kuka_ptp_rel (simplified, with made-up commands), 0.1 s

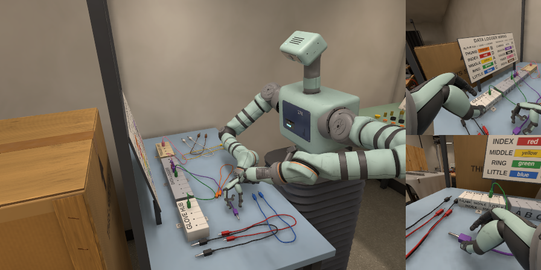R joints 52 24 -72 110 26 -79 141, 420 99 852, 8 65 -76, 99 -12 0, 17, tips 13 19 105, 13 59 105, 5 36 62. L joints 30 101 -29 124 133 -24 14, 439 243 1057, 1 -64 -77, -95 25 -21, 14, tips 13 -20 104, 13 -58 105, 5 -36 62. Torso joints 249. Base. Camera 768 889 1535, -26 -88 -40, -95 30 -5

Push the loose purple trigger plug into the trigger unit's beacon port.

R: PTP_REL {A1 -0.34, A2 -0.35, A3 -0.34, A4 -0.89, A5 -0.90, A6 0.83, A7 -0.08}
R: GRIP(16.4)
L: GRIP(14.4)
